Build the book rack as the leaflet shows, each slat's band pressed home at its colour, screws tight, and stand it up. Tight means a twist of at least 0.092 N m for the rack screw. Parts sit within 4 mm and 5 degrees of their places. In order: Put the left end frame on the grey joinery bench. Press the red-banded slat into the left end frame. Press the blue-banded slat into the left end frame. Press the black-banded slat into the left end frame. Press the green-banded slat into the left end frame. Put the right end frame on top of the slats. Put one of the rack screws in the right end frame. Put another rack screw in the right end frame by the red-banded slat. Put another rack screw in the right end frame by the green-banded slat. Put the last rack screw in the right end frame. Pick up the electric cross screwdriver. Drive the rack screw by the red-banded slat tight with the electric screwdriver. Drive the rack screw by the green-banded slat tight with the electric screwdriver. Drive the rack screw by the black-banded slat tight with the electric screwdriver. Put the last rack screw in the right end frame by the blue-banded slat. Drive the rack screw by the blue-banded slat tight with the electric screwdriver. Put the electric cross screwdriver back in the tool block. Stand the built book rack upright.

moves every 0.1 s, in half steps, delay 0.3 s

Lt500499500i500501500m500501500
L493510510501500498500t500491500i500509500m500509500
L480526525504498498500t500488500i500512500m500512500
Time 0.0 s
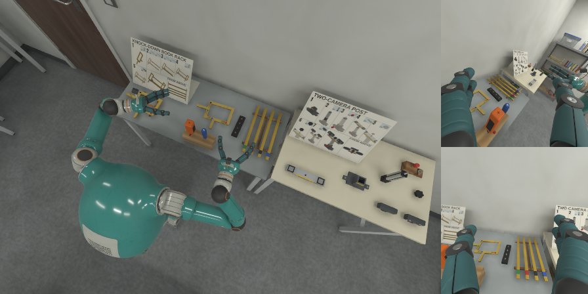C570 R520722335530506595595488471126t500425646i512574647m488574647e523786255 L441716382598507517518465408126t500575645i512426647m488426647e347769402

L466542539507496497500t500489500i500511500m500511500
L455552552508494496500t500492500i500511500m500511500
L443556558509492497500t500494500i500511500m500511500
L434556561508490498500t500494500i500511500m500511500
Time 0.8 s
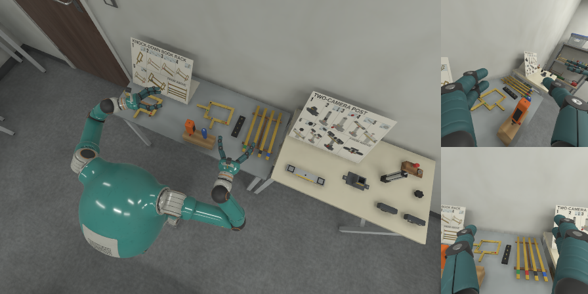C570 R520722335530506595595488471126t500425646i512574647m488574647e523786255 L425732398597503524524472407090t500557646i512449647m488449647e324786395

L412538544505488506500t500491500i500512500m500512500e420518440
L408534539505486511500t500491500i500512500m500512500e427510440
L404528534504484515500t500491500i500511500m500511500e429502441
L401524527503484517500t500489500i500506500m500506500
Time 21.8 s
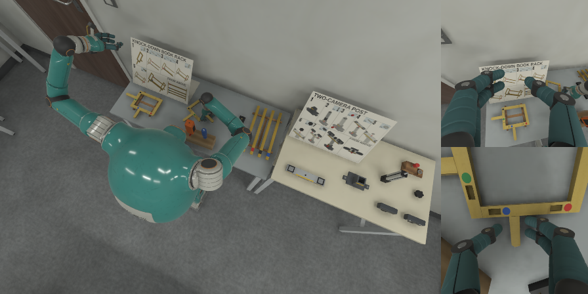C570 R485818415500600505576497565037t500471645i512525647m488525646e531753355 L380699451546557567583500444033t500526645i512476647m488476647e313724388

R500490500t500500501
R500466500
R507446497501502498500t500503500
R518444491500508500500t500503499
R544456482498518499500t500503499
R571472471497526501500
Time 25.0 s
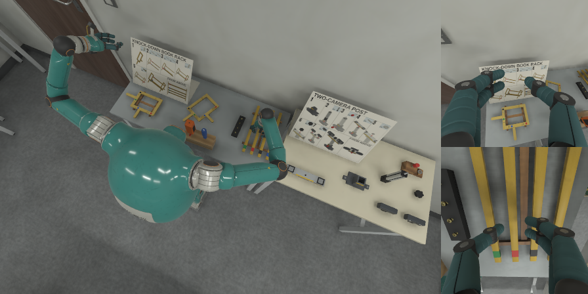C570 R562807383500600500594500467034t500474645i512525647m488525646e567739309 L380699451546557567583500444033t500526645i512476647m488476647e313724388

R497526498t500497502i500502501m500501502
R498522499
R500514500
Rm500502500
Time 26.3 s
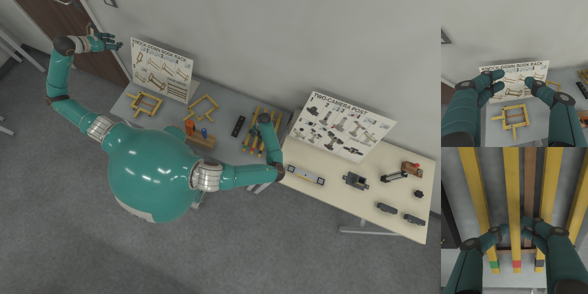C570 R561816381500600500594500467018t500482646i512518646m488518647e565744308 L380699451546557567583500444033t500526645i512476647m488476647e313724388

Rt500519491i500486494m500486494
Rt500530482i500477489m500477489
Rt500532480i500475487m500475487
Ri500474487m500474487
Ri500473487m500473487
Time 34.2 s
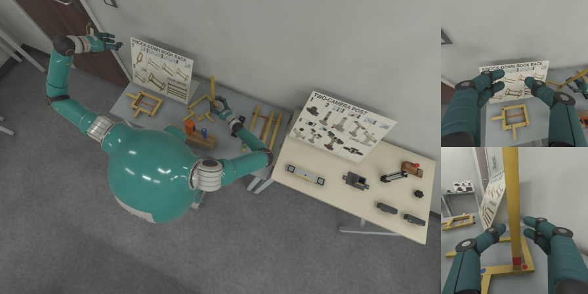C570 R494793430439500579579500561030t500476645i512523647m488523647e555752327 L380699451546557568583500444033t500526645i512476647m488476647e313724388

R509502487
R514502483
R520502475
R529502462
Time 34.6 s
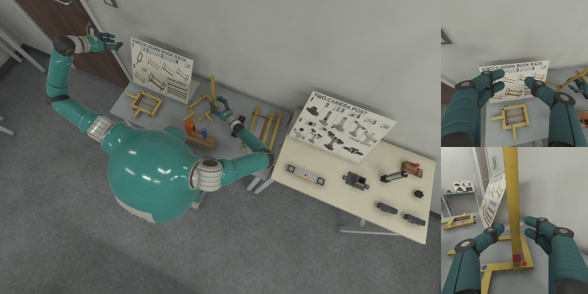C570 R495793428439500579579500561033t500474646i512525647m488525647e556751325 L380699451546557568583500444033t500526645i512476647m488476647e313724388

R537500450498500499500
R541502448489506498500
R540502450478510497500
R542500446471514497500
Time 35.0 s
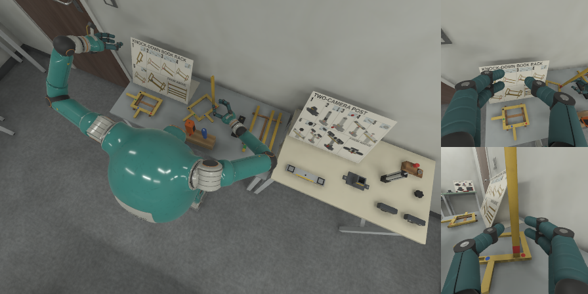C570 R500793422439500579579500561034t500474645i512525647m488525647e559749320 L380699451546557567583500443033t500526645i512476647m488476647e313724388

R545500446469516496500
R544502443469514496500
R544500443469514496500
R546502444467516495500
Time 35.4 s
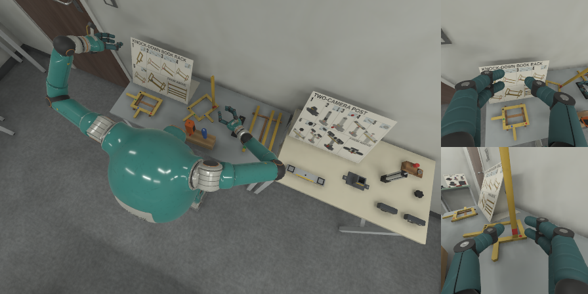C570 R509793411445513583584506554034t500474645i512525647m488525647e566742307 L380699451546557567582500443033t500526645i512476647m488476647e313724388

R543502447467516495500
R544500450469514496500
R547500452469514496500
R551502457467516495500
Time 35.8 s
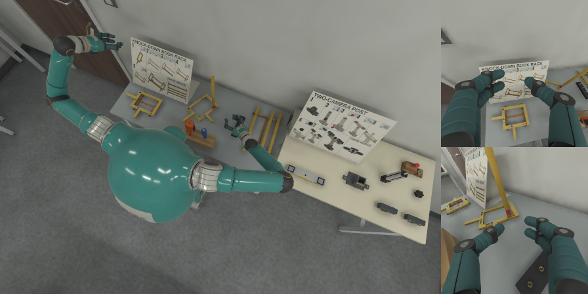C570 R520794398456536583590515541034t500474645i512525647m488525647e570733292 L380699451546557567582500443033t500526645i512476647m488476647e313724388

R553502461467516495500
R554500467467516495500
R556502471467516495500
R559502475469516496500
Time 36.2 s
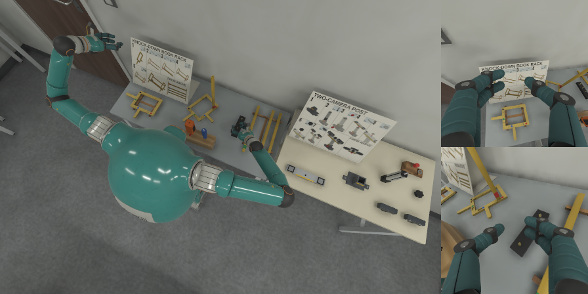C570 R531795387467557576595519526034t500474645i512525647m488525647e568731278 L380699451546557567582500443033t500526645i512476647m488476647e313724388

R559502478468516497500
R560502483466514496500
R562502487467514495500
R566502492467516495500
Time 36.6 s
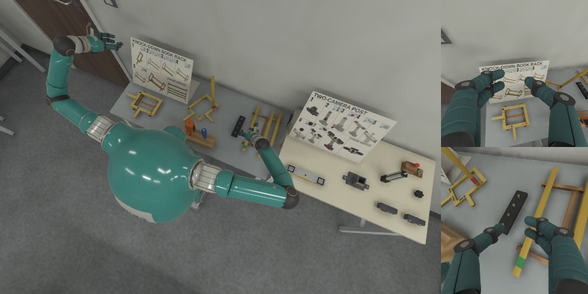C570 R544795380479575563598520509034t500474645i512525647m488525647e570721277 L380699451546557567583500444033t500526645i512476647m488476647e313724388

R567502495467516495500
R566502496467516495500
R570502497466516493500
R569504499467514495500
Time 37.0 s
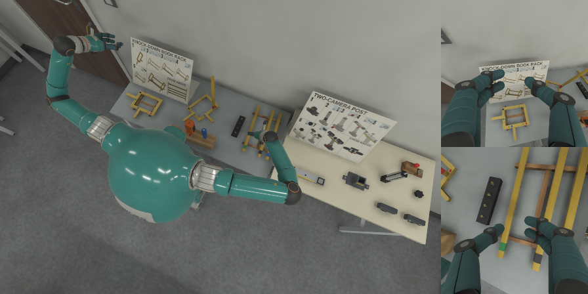C570 R558796377488589544598517493034t500474645i512525647m488525647e571718281 L380699451546557567583500444033t500526645i512476647m488476647e313724388

R564504498467514495500
R554506499468514493500
R546510500473514494500
R537522499481510496500
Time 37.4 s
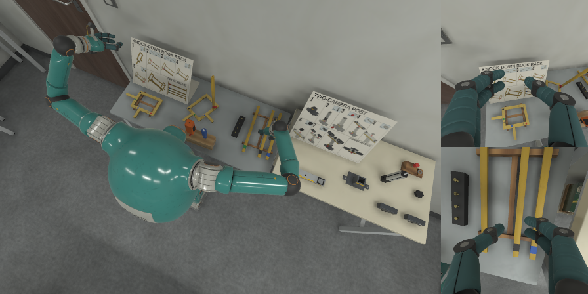C570 R573797376495598521597510478034t500474645i512525647m488525647e572721291 L380699451546558567583500444033t500526645i512476647m488476647e313724388

R530534499489504498500
R517540500
R506538502
R500524500
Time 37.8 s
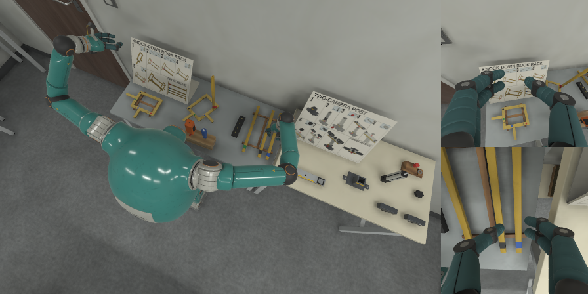C570 R584800375499600502594501467034t500474645i512525647m488525647e571725302 L380699451546558567583500444033t500526645i512476647m488476647e313724388

hold
hold
hold
hold
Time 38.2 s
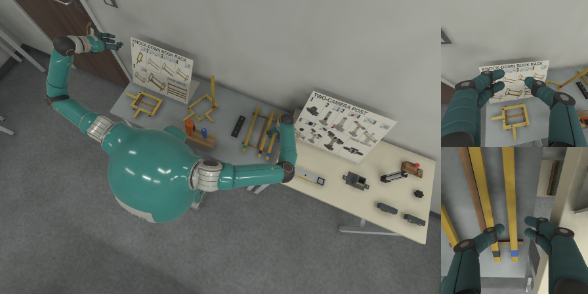C570 R586807375500600500594500467034t500474645i512525647m488525647e570729304 L380699451546558567583500444033t500526645i512476647m488476647e313724388

R493514493500502500500t500502500i500498500m500498500
R489528488t500508498i500493498m500493498
R491532489t500502499i500497499m500497499
R496526495t500508498i500493498m500493498
R497524498t500498501i500502501m500502501
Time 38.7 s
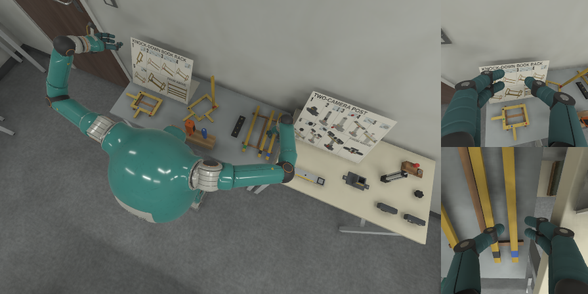C570 R586808374500600500594500466033t500474645i512525647m488525647e570730304 L380699451546557567583500444033t500526645i512476647m488476647e313724388

R498524499
R500514500
Rt500498501
R500500500
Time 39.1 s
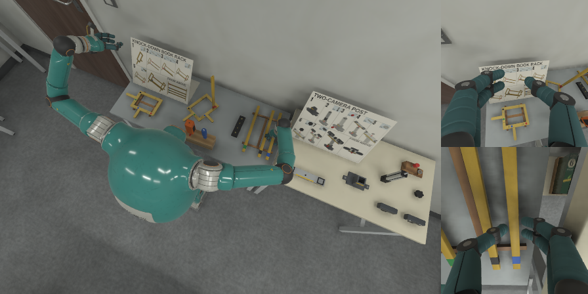C570 R584815373500600500594500466021t500481644i512519645m488519645e570733303 L380699451546557567583500444033t500526645i512476647m488476647e313724388

hold
Rt500504500i500496500m500496500
Rt500505500i500495500m500495500
Rt500505500i500495500m500495500
Rt500505500i500495500m500495500
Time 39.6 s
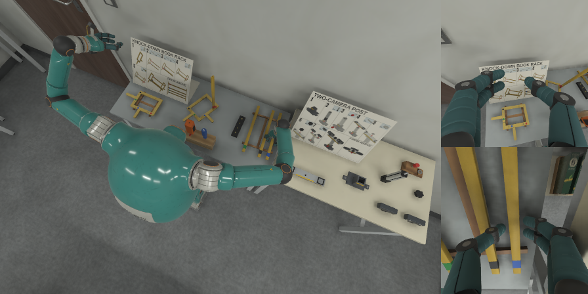C570 R584816373500600500594500466028t500477646i512522647m488522647e569733304 L380699451546557567583500444033t500526645i512476647m488476647e313724388

Rt500505500i500495500m500495500
Rt500505500i500495500m500495500
Rt500506497i500496498m500495498
Rt500519491i500486494m500486494
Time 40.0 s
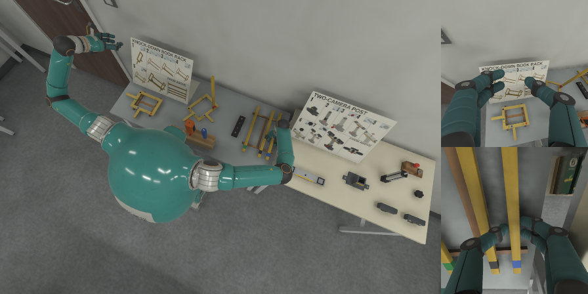C570 R584816373500600500594500466016t500483646i512516647m488516647e569733304 L380699451546557567583500444033t500526645i512476647m488476647e313724388

Rt500529483i500477489m500477489
Rt500532481i500475487m500474487
Ri500474487
hold
hold
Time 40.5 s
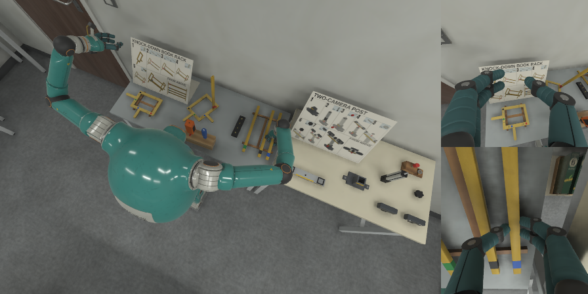C570 R584816373500600500594500466012t500485645i512515646m488515646e569733304 L380699451546558567583500444033t500526645i512476647m488476647e313724388

R500474500
R499450502
R488440506506498502500
R472444510512494504500
R453452516521490505500
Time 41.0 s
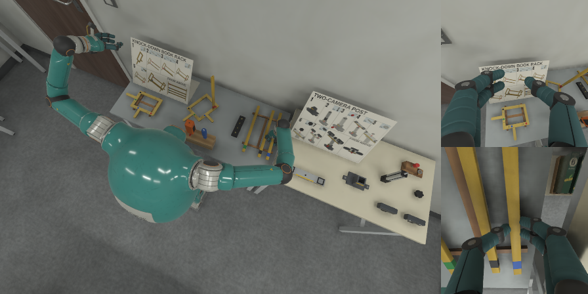C570 R584815372500600500594500466011t500486644i512514646m488515646e570732303 L380699451546558567583500444033t500526645i512476647m488476647e313724388

R434462522528486505500
R426466527533482505500
R425466528533482508500e501478467
R426468527533484508500
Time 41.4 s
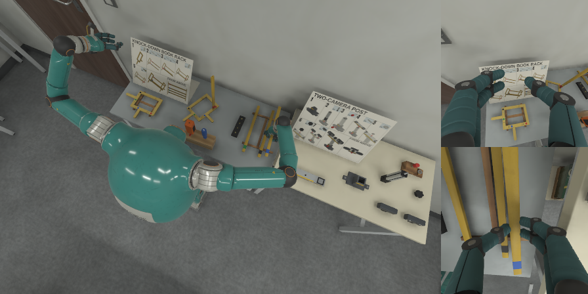C570 R578802375498600509595505470011t500486644i512514646m488515646e571726298 L380699451546557567583500443033t500526645i512476647m488476647e313724388

R426468527533484508500
R426470527532484507500
R425470528533484505500
R425472528534484507500
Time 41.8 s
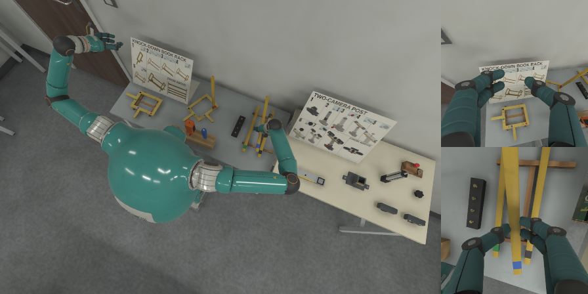C570 R561795382491594533598514486011t500486644i512514646m488515646e572721290 L380699451546557568583500444033t500526645i512476647m488476647e313724387

R426476527534482507500
R425478528533482508500
R426480529532484507500
R425482528533484505500
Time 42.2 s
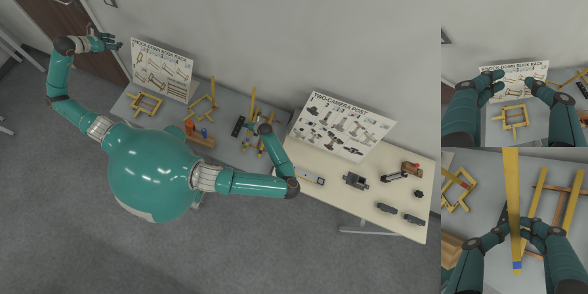C570 R544788388482582553598520502011t500486644i512514646m488515646e571722286 L380699451546558567583500444033t500526645i512476647m488476647e313724387

R431484526533484505500
R458490515519490504500
R487498505
R499500502502500501500t500530483m500473486
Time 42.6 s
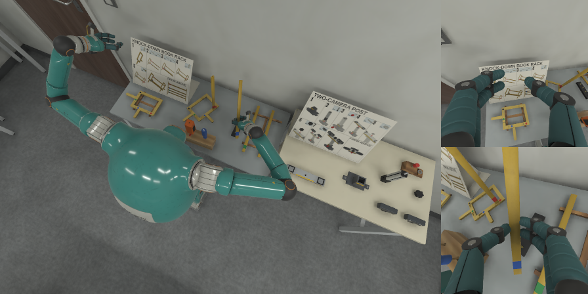C570 R527783395470566569595522521011t500486644i512515646m488515646e570729286 L380699451546558567583500444033t500526645i512476647m488476647e313724387

hold
hold
R468496512513492502500
R436492526527486506500
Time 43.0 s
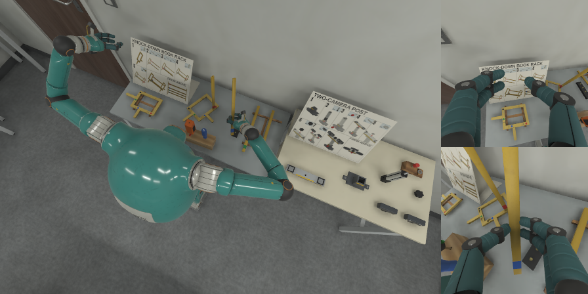C570 R522781397466559573594522527011t500486644i512514646m488514646e569734286 L380699451546557567583500444033t500526645i512476647m488476647e313724387

R424492530533484505500
R424492530533484505500
R426494529533484505500
R426496529534482507500
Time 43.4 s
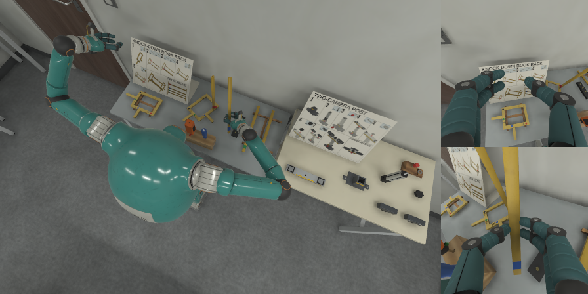C570 R515780400460551576592521534011t500486644i512514646m488514646e567739287 L380699451546558567583500444033t500526645i512476647m488476647e313724387

R426498529534482507500
R426498529533484505500
R432500528530484506500
R439502526530484506500e490506568
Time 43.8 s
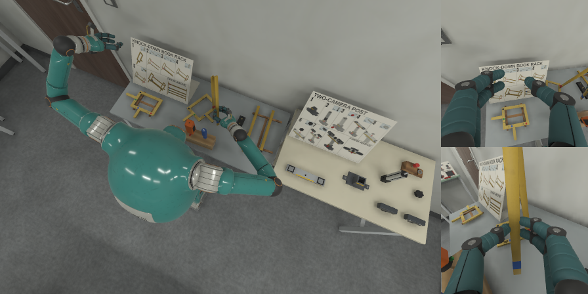C570 R498779407448529581585514550011t500486644i512514646m488514646e562751294 L380699451546558567583500444033t500526645i512476647m488476647e313724387

R451508522524488504500e484514552
R458518515515492503500e480518540
R477526509
R492536502
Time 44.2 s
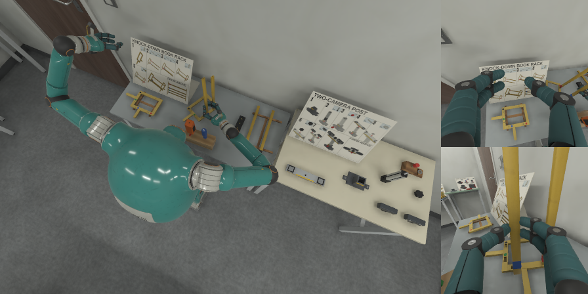C570 R482778413437506578578504562011t500486644i512514646m488514646e559755308 L380699451546558568583500444033t500526645i512476647m488476647e313724387

R500524500500500500500
R500508500
hold
R500500500
